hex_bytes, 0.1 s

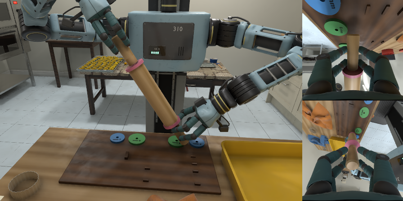R -81 106 546, 54 84 -4, -10 12 99, 20, tips 18 -18 131, 19 18 131, -19 18 131, -19 -19 131. L 90 364 530, -75 65 6, -8 0 -100, 20, tips 19 19 130, 19 -18 131, -19 -18 131, -19 18 130. Base. Camera 457, 0 44 90, 100 -1 0

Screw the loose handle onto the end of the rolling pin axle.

800800800800800800D0A800800800800800800800800800800800800800800800800800800F3E800800800800800800800800800800800800800800800
